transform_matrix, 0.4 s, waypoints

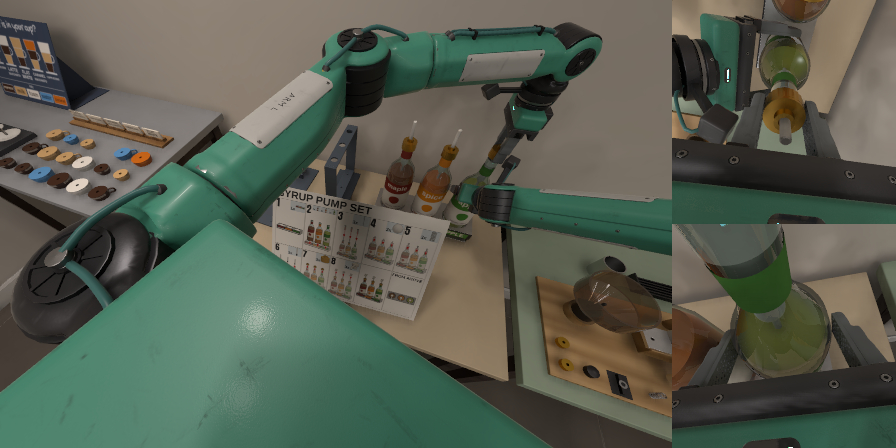R 737 -5 170, 74 22 -63, 28 -96 0, 90. L 737 -6 313, 0 -1 -100, 95 30 0, 36. Base. Head 35 54. Camera 116 41 691, 47 33 -82, 57 -82 0
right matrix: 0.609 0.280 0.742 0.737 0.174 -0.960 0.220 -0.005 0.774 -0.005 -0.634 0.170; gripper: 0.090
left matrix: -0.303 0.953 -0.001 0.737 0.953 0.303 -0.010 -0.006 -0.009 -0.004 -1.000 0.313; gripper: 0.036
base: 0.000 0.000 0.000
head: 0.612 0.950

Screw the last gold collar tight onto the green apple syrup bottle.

right matrix: 0.610 0.280 0.741 0.737 0.175 -0.960 0.219 -0.005 0.773 -0.004 -0.634 0.169
left matrix: -0.303 0.953 -0.001 0.738 0.953 0.303 -0.010 -0.006 -0.009 -0.004 -1.000 0.309; gripper: 0.026
